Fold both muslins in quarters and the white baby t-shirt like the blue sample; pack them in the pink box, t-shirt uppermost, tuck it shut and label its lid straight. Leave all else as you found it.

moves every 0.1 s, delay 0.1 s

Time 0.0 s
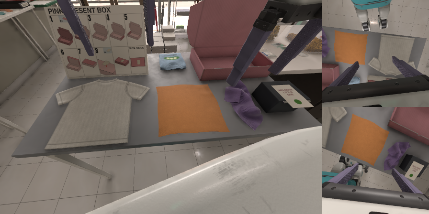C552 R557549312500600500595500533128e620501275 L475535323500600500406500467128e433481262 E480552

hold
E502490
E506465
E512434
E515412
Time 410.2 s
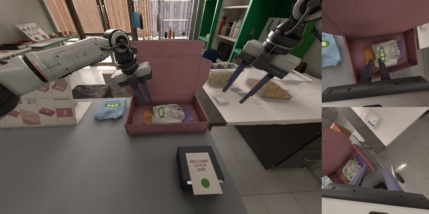C537 R566565344484597518566524429060e618532279 L483584359527595514596473501022e415531294 E494537

hold
hold
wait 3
R500500500500501501500 L500499500501501500538
R500500501 L499498500
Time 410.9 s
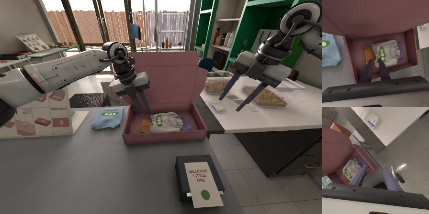C536 R565566344484597518566524429060e618533279 L482585359527595515596473501022e414532293 E494536

R500500503500502503500 L497496500502501499500
R501499504500504505500 L495495500504502499500
R502499504500506506500 L493493500505503498500
R501499506500507507500 L493491500506504497500
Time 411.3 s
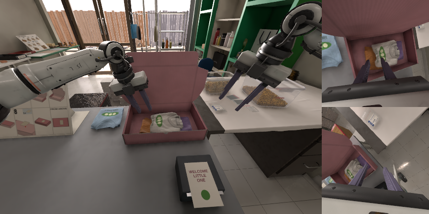C536 R565565346479596519561527426060e619533278 L480583358529594518596471497059e409531291 E494536

R501498508500508509500 L490490500507505497500
R501497509501509511500 L489489499508506497500
R502497510501511512500 L487488499508506496500
R502498511500512513500 L486487499509506496500
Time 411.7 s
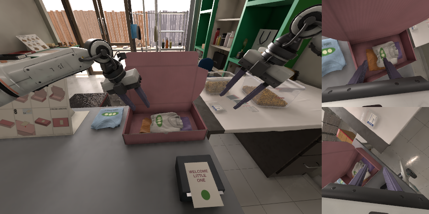C536 R566564349468592523546536419060e622536275 L476578358535590526594468486060e400532287 E494536

R501498512500512513500 L485488499510507496500
R501498512500512513500 L485488499510507496500
R501497513501512513500 L485488500510507496500
R501498513501512513500 L485489500510507496500
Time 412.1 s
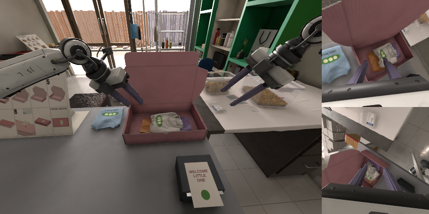C536 R566563354455584530522543413060e624538271 L469572358544583535589465471060e389535280 E494536

R501498512500512514500 L485490499510507496500
R500498513500512514500 L485491499510507495500
R500498513500511514500 L485492499510506496500
R499498513499510514500 L484492500511506496500
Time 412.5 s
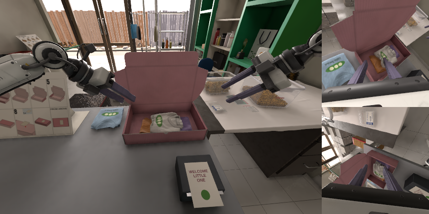C536 R567562360445574539497545411060e627541267 L462568358553573543583465457060e380539272 E494536

R500498513497508515500 L484492502513506496500
R499498514496506516500 L483494504514506497500e485509480
R499498515496505516500 L483494507514505497500
R499498514496505516500 L483494509514505497500
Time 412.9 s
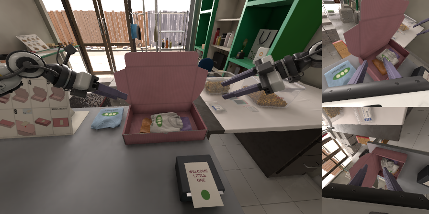C536 R566562366434561543476538410060e626543267 L455565359561561551577471443060e373544263 E494536

R499499514496505517500 L483494511515506497500
R499499515497505517500 L482494513515506496500
R499498515497505516500 L482495514515505496500
R500498515496506516500 L481495515515505497500
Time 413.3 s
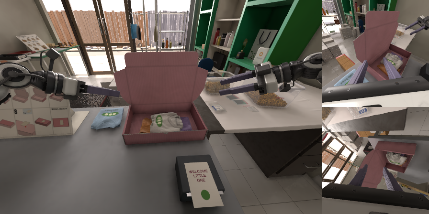C536 R566561373423545546462525411060e625547269 L447562364569545557570481431060e371550258 E494536

R500498514496505516500 L482496515514505498500
R499499513496504514500 L485497515512504498500
R499499512497504512500 L486498513511503498500
R500499509498504510500 L488498511510503498500
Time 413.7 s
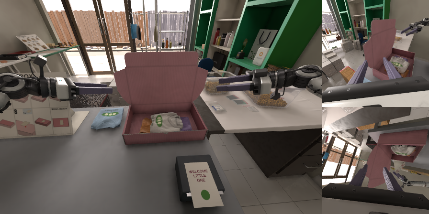C536 R566560379418530549451509413060e623551271 L440560371574530560565493424060e373557259 E494536

R500500507498503508500e499502501 L490499509508503498500
R500500506499502506500 L493499507506502499500
R500499504499501504500 L495499505504501499500
R500500502499501502500 L498499503
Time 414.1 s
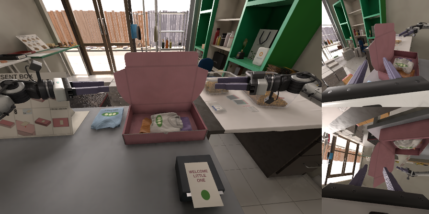C536 R566560382417522552447501415060e623552272 L436560375577522560562500421060e375561261 E494536

R499499501500501501500
L500500500
R500500500
hold
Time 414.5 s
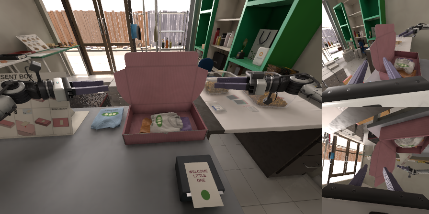C536 R566560382417521552447500416060e623552272 L435560375577521560561500421060e375561261 E494536

hold
R499500501 L501500501
R498500502 L502500502
R495500504 L505500504
R493500506 L508500506
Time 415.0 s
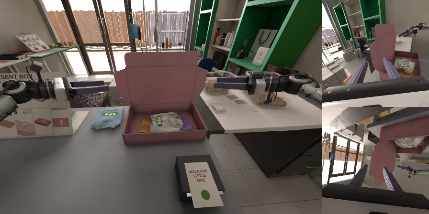C536 R565560383417521552447500415060e622552273 L437560376577521560561500421060e376561262 E494536

R490500508 L510501508
R488501510 L512501509
R487501511 L513501510
R486500511 L514500511
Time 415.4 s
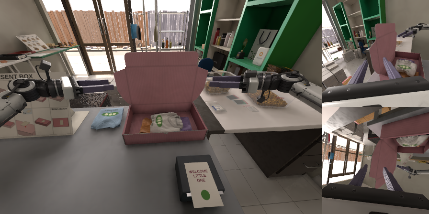C536 R560560387417521552447500415060e619553277 L442560380577521560561500421060e379561266 E494536

R485500511 L515500512
R484500511 L515500513501499500500
R483500511 L516500513
R484500510500501500486 L515500512500498500486
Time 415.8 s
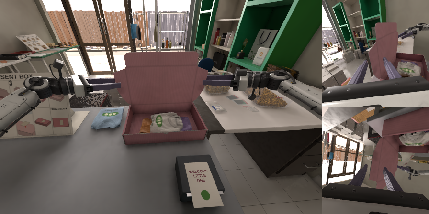C536 R553560392417521552447500415060e615553283 L449560385577520561562500421060e384561272 E494536

R488500507500503500500 L511500508500497500500
R492499502500504500472 L507500504500496500472
R496500499500506500500 L504500500500494501500
R498500497500507500500 L502500497500493501500
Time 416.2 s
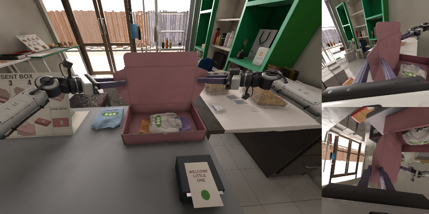C536 R549560394421521557441500419032e615553282 L452560388573521565567501426032e384560272 E494536

R498500496500508500500 L503500496500492500500
R497500496500508500488 L503500497500492499490
R496500496500508500500 L504500497499492500490
R495500497500507500500 L505501497499492500497
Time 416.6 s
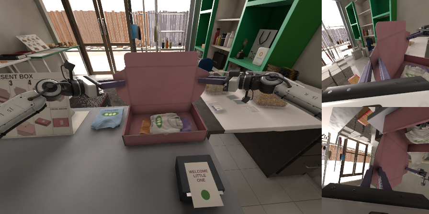C536 R549560393429521567431500427021e620551276 L452560386564521574576501435023e379556268 E494536

R494501497499507500500 L506501498500492500500
R493500496500507501500 L507500497500494500500
Re503485498 L506500497500497500500e498486500
R495500499e501482501
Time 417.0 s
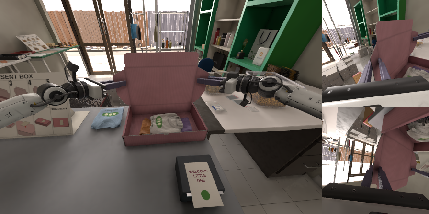C536 R548560392436520574425500434020e623546274 L454560385556521580582501442020e376548267 E494536

Re500484502
hold
Re499487502 Le501499502
hold
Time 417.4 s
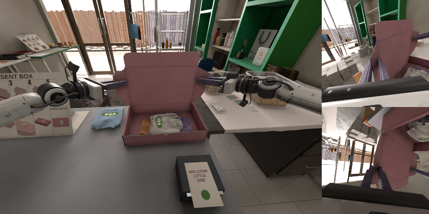C536 R548560392436520574425500434021e623540274 L454560385556521580582500442020e376548267 E494536

Re498487501
hold
Re498488501 L502500501
Re497485502 L502500501
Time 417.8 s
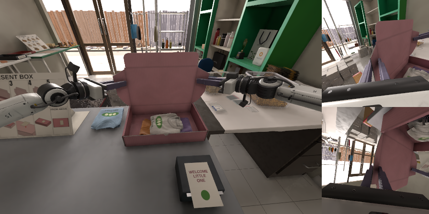C536 R548560391435520574425500434021e622536274 L454560385556521580582500442020e376548267 E494536

hold
Re497488502
hold
R497499500500501500490e497490502 L502501500500499500490
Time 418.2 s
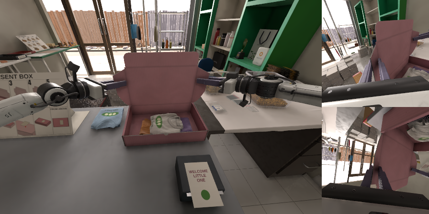C536 R548560392436520574425500434021e621532275 L454560385556521580582500442020e376547267 E494536

R497499499500504500500 L503502500499496500500
R496499498500506500500 L505501499500494500500e503507503
R495499498500507500500 L507501499500493500500
R497500499500508500497 L503500500500492500497
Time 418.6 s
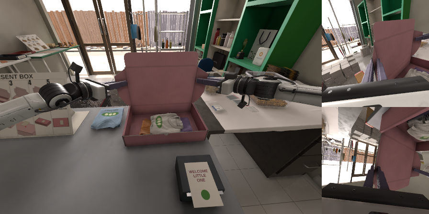C536 R547560391442521579419500441011e622531274 L455560384550521584586500449011e377551267 E494536

R496500499500508500500 L502500499500492500500
R498500499500507500500 L500500500500492500503
L500500501500495500500
R499500500500501500500
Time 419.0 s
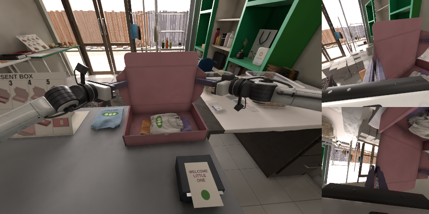C536 R546560390450521584414500449007e623533273 L456560384541521589591500458007e379558268 E494536

R499500501500500500503
hold
R499500500
R500500500 L500500500
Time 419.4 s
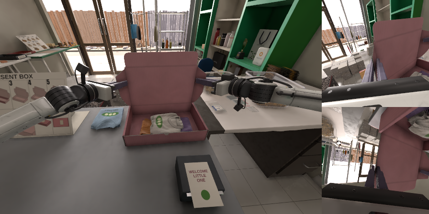C536 R546560390450521584414500449007e622533273 L456560384541521589591500458010e379558268 E494536

R500500500499501500500
R499500500499502499500 L501500499499499501500
R498500499498503499500 L501500498497497501500
R497500499497505499500 L502500498497496501500
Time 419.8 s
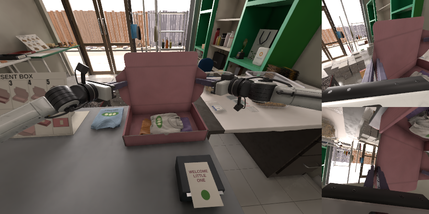C536 R546560390453523585413499452011e622531274 L455560383539523589592500460010e379558268 E494536

R497500498496507498500 L503500497496496501500
R496500498495507497500 L503500497495496502500
R496500499495507497500 L503499497495495502500
R497500499495508498500 L503500498495494502500
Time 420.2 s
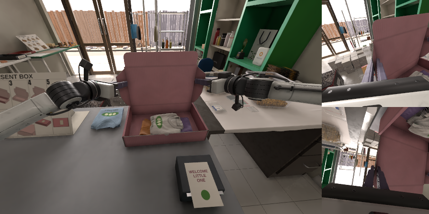C536 R545561390463530588408500461011e619525276 L456561382532530590594500467010e381556271 E494536

R498500498495508498500 L504500498495494502500
R498500498495508498500 L503500498495494502500
R498500499495508498500 L502501499494493501500
R498501499494508498500 L502501499494492501500
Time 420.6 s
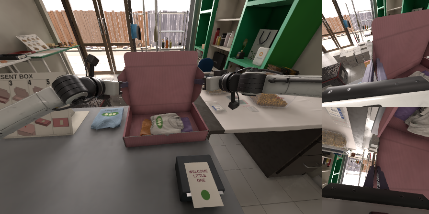C536 R545561389475538589404500473011e615520279 L456561382522538590597499476010e385555275 E494536

R498501499494508499500 L503500499494492501500
R498500499495508499500 L502500499494492501500
R498499500495508498500 L502501500495492501500
R498500500495509498500 L502501500495492501500
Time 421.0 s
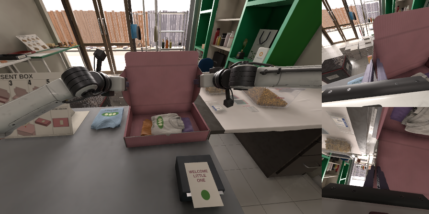C536 R544562389486546588401500485011e610515282 L457562382511545588599499488010e391553280 E494536

R498500500495509499500 L502500499495491501500
R498500500496509500500 L503500499495491500500
R498499499496509500500 L503501499496491500500
R498500499496509500500 L502501500496491500500
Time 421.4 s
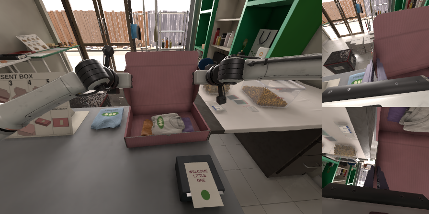C536 R544562389498552586400500498011e603511286 L458562381499551586600499501010e397550285 E494536

R498499500497509500500 L502500500496491500500
R498499500497509500500 L502500500496491500500
R497499500496509501500 L502500499497491500500
R497500500497509501500 L502500499497491500500
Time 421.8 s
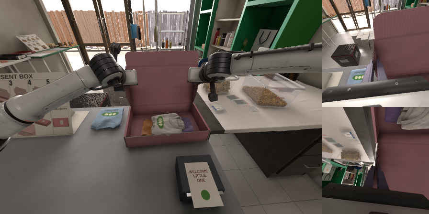C536 R543563389509556582401500511011e596508290 L458562381488556582599500515010e405548290 E494536

R498500500498510500500 L503500500497490499500
R498500499498510500500 L503500500498490499500e518490508
R497499499498510501500 L503500499499490500500e516485507
R498499500499509501500e481496506 L502500499499491500500e515484506
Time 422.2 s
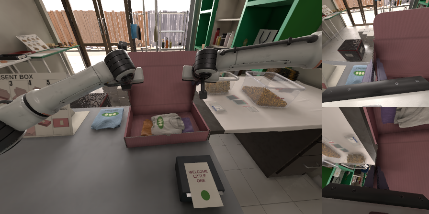C536 R542563389521559578403500526011e588507294 L459563381476558578596500529010e412544293 E494536

R498500500499508500500 L502500500498492500500
R498498500499506500500 L502499500499494499500e511489503
R498499500499504501500 L502500499499496499500
R499499500500503501500 Le504491501
